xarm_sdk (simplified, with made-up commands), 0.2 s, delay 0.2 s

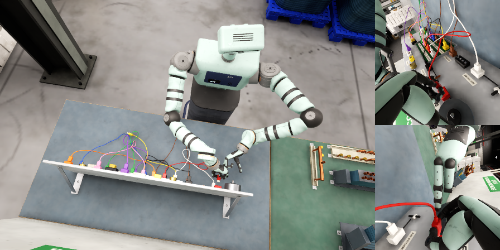R 613 57 195, 50 0 -87, 0 100 0, 6, tips 15 26 91, 15 52 92, 5 38 53. L 569 115 209, 93 14 -34, -15 99 0, 60, tips 13 11 103, 13 -88 104, 5 -37 62. Base. Camera 766 -152 1290, -36 0 -93, -15 99 6
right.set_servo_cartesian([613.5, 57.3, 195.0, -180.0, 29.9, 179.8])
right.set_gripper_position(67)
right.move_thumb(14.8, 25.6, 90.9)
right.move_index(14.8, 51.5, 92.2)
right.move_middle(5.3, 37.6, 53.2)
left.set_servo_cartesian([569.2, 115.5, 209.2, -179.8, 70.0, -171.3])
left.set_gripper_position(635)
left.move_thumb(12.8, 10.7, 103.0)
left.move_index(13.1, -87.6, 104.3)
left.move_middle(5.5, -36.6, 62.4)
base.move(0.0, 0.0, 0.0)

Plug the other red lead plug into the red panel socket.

right.set_servo_cartesian([624.4, 56.0, 196.1, -180.1, 34.8, 181.1])
right.set_gripper_position(0)
right.move_thumb(17.8, 46.9, 78.1)
right.move_index(19.8, 30.5, 77.1)
right.move_middle(5.3, 37.7, 53.2)
left.set_gripper_position(633)
left.move_thumb(12.8, 10.8, 103.0)
left.move_index(13.2, -89.0, 103.5)
left.move_middle(5.5, -36.6, 62.5)
base.move(-0.1, -0.1, 0.0)
